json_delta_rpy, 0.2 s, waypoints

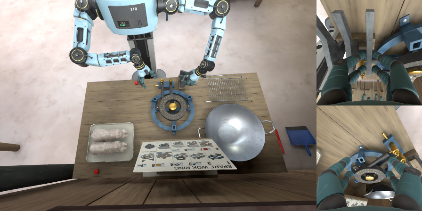R 360 73 930, 24 24 -94, -71 71 0, 84, tips 18 -50 131, 19 50 131, -19 50 131, -19 -49 131. L 337 345 852, 0 -50 -86, 100 0 -1, 12, tips 19 14 131, 19 -14 131, -19 -15 131, -19 15 131. Base. Camera 887 175 1831, -35 -4 -93, 3 100 -5

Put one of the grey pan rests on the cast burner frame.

{"right": {"position": {"x": -0.1, "y": 0.1, "z": 0.0}, "thumb": {"thumb_x": 0.0, "thumb_y": -0.2, "thumb_z": 0.0}, "index": {"index_x": 0.0, "index_y": 0.4, "index_z": -0.1}, "middle": {"middle_x": 0.0, "middle_y": 0.5, "middle_z": 0.0}, "ring": {"ring_x": 0.0, "ring_y": -0.3, "ring_z": 0.0}}, "left": {"position": {"x": -0.4, "y": -1.1, "z": -2.0}, "rotation": {"roll": 0.1, "pitch": -0.1, "yaw": 0.0}, "grip": 0.00, "thumb": {"thumb_x": 0.0, "thumb_y": -4.1, "thumb_z": -0.1}, "index": {"index_x": 0.0, "index_y": 5.0, "index_z": 0.0}, "middle": {"middle_x": 0.0, "middle_y": 5.0, "middle_z": 0.0}, "ring": {"ring_x": 0.0, "ring_y": -5.1, "ring_z": 0.0}}, "base": {"forward": 0.1, "left": 0.1, "turn_left": 0.0}}
